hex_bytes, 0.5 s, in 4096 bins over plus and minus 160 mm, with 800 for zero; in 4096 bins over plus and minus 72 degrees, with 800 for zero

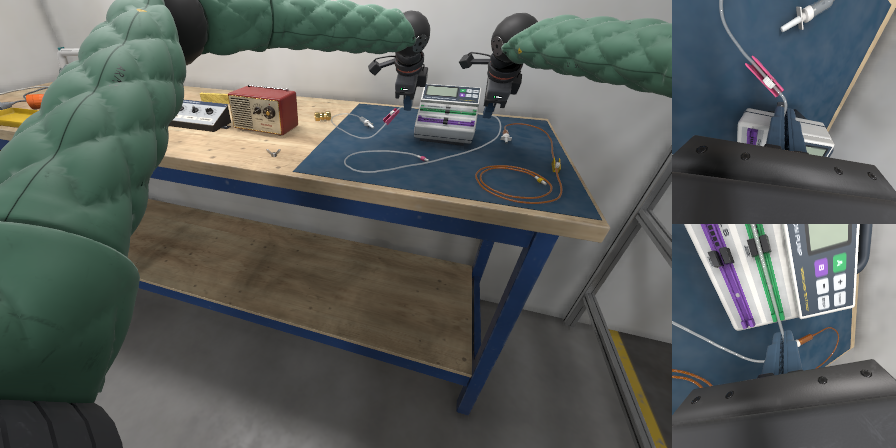R 397 263 863, 15 86 49, 28 -51 82, 2. L 200 262 930, 18 86 47, 28 -51 82, 2. Camera 1257, 0 59 81, 100 0 0

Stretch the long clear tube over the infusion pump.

80C7FA8608068037F8FF38027F985C800800800FF7
